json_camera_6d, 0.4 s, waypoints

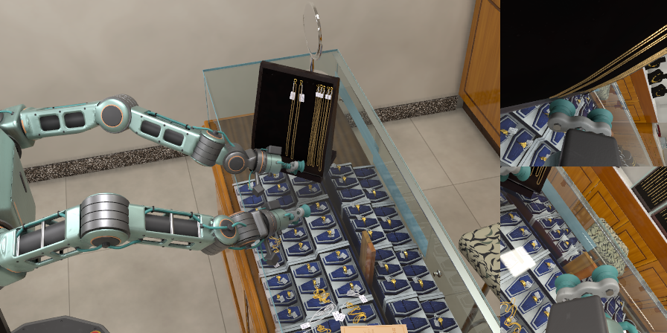R 123 119 1735, 75 -14 64, 54 -42 -73, 40. L 136 3 1937, 95 13 29, 31 -15 -94, 40. Camera 1350, -4 -75 -66
{"right": {"position": [0.123, 0.119, 1.735], "rotation": [-0.372, -0.895, 0.246, 0.541, -0.425, -0.726], "gripper": 0.040}, "left": {"position": [0.136, 0.003, 1.937], "rotation": [0.080, -0.980, 0.182, 0.313, -0.149, -0.938], "gripper": 0.040}}

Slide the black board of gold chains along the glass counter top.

{"right": {"position": [0.123, 0.118, 1.735], "rotation": [-0.372, -0.895, 0.246, 0.542, -0.425, -0.726], "gripper": 0.040}, "left": {"position": [0.140, -0.027, 1.972], "rotation": [0.056, -0.981, 0.185, 0.331, -0.156, -0.931], "gripper": 0.040}}
